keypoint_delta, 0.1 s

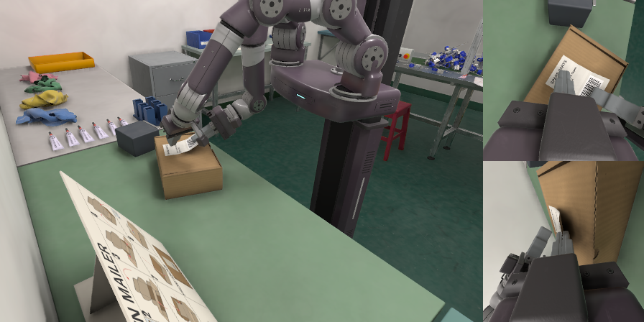R -135 439 870, -82 49 -29, 47 87 16, 0. L -205 426 835, -40 79 46, 75 0 66, 0. Base. Camera 545, 1 51 86, 100 -2 0

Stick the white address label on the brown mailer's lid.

R502506500500500500500500500 L500521503502500504495500498 B500500500
